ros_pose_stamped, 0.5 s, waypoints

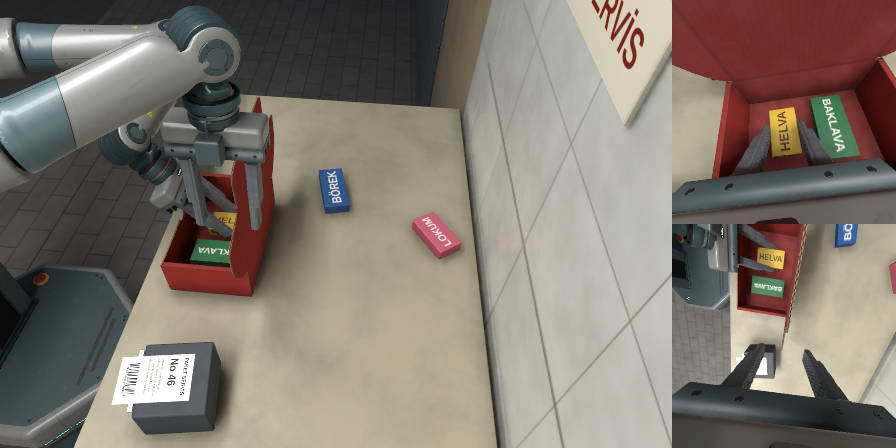R 736 -151 266, -1 -12 -99, 100 1 -1, 70. L 653 46 28, 62 3 -79, 2 -100 -2, 49. Base. Camera 934 -628 815, -5 66 -75, 100 9 1
right_pose: {position: {x: 0.7359, y: -0.1512, z: 0.2657}, orientation: {x: 0.703, y: 0.709, z: -0.047, w: 0.038}}
right_gripper: {position: 0.0703}
left_pose: {position: {x: 0.6531, y: 0.0455, z: 0.0283}, orientation: {x: -0.945, y: -0.004, z: -0.326, w: 0.013}}
left_gripper: {position: 0.0493}
base: {forward: 0.0000, left: 0.0000, turn_left: 0.000}

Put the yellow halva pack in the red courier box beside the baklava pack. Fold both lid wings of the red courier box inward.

right_pose: {position: {x: 0.7335, y: -0.1539, z: 0.2649}, orientation: {x: 0.707, y: 0.705, z: -0.048, w: 0.037}}
right_gripper: {position: 0.0658}
left_pose: {position: {x: 0.6524, y: 0.0452, z: 0.0382}, orientation: {x: -0.945, y: -0.004, z: -0.326, w: 0.013}}
left_gripper: {position: 0.0693}
